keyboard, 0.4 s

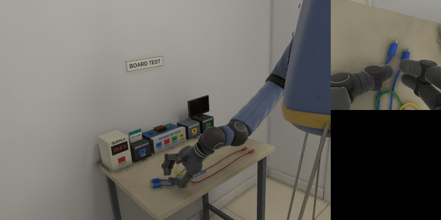R -31 544 849, -62 74 27, -33 -56 76, 9, tips 0 0 170, 15 27 160, -15 36 178. Base. Camera 585, -3 29 96, 100 10 0

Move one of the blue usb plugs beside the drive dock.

> a26 f9 w1 i1
